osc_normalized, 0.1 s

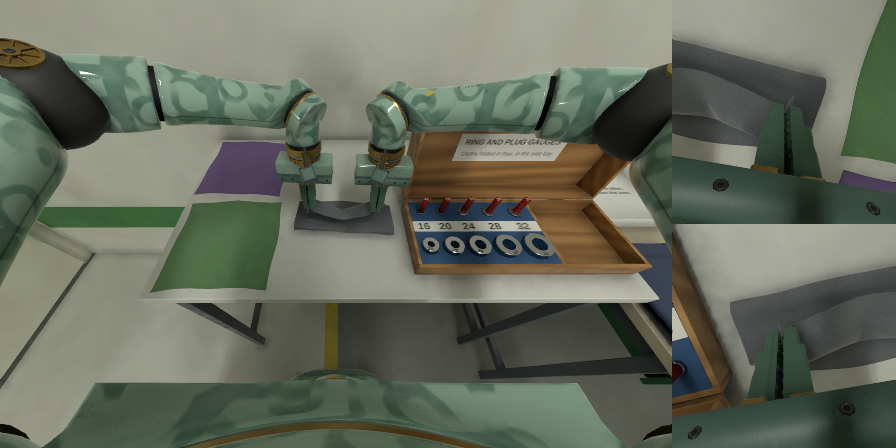R 492 -93 74, -15 1 -99, 5 100 1, 2. L 500 64 74, -14 1 -99, 6 100 0, 3. Base. Head 0 54. Camera 149 0 479, 58 0 -81, 0 -100 0

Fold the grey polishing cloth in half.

[0.048, -0.004, -0.048, -0.001, 0.011, -0.001, 1.00, 0.047, -0.001, -0.048, 0.000, 0.011, 0.001, 0.89, 0.000, 0.000, 0.000, 0.000, 0.000]
